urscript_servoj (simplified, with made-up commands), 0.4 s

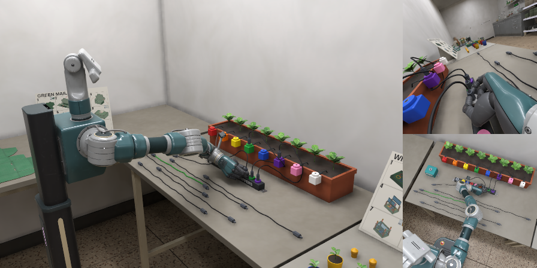R joints 81 4 -119 52 -135 103 15, 702 -165 40, 73 -46 -50, -50 -86 8, 0, tips 21 39 103, 18 61 108, 7 45 63, -10 43 56, -22 42 51. Torso joints 627. Base. Camera -342 -1390 836, 51 78 -35, 83 -56 -4
servoj([1.4202, 0.0726, -2.0780, 0.9015, -2.3557, 1.8030, 0.2622])
rq_move(255)
set_thumb([0.021, 0.039, 0.103])
set_index([0.018, 0.061, 0.108])
set_middle([0.007, 0.045, 0.063])
set_ring([-0.010, 0.043, 0.056])
set_little([-0.022, 0.042, 0.051])
set_torso([0.627])
set_base([0.000, 0.000, 0.0000])

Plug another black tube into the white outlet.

servoj([1.4339, 0.0902, -2.0734, 0.9479, -2.3499, 1.8223, 0.2835])
set_thumb([0.022, 0.054, 0.094])
set_index([0.023, 0.039, 0.094])
set_base([0.000, 0.000, 0.0013])
